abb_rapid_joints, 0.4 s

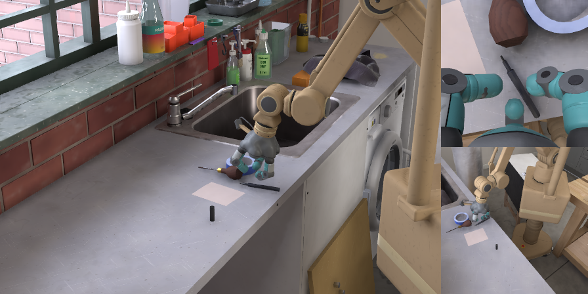R joints -50 45 151 1 76 147, 397 442 948, 15 19 -97, -11 -97 -21, 29, tips 0 -25 109, 22 13 110, -22 13 110. Torso joints 203. Camera -1307 1035 1822, 88 -26 -41, -29 -96 -1
MoveAbsJ [-50.1,45.5,151.3,0.5,75.8,147.4], vmax, fine, tool0;
g_MoveTo 29.3;
Set_thumb [0.0,-24.9,109.4];
Set_index [21.8,12.6,109.8];
Set_middle [-21.7,12.5,109.8];
Set_torso [202.6];

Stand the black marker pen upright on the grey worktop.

MoveAbsJ [-51.7,53.6,148.6,-0.1,90.1,149.1], vmax, fine, tool0;
Set_thumb [0.0,-24.3,108.9];
Set_index [22.1,12.6,110.0];
Set_middle [-22.0,12.5,110.0];
